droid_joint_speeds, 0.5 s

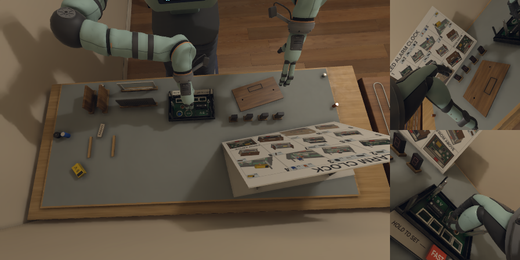R joints 116 39 -93 108 87 -91 130, 539 11 42, 1 0 -100, 100 -1 1, 1, tips 13 30 104, 13 49 105, 6 38 53. L joints 81 113 -55 134 102 -67 67, 468 319 137, 0 0 -100, -100 9 0, 81, tips 13 22 97, 18 -100 98, 4 -101 99. Torso joints 125. Base. Camera 813 46 682, -27 -3 -96, 5 100 -5

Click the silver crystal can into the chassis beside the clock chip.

[-0.03, 0.00, -0.01, 0.00, -0.04, 0.01, 0.01, 1.00, 0.000, 0.000, 0.000, 0.000, 0.000, 0.000, 0.000, 0.000, 0.000, 0.00, 0.00, 0.00, 0.00, 0.00, 0.00, 0.00, 0.01, 0.000, 0.000, 0.000, 0.000, 0.000, 0.000, 0.000, 0.000, 0.000, 0.000, 0.000, 0.000, 0.000]
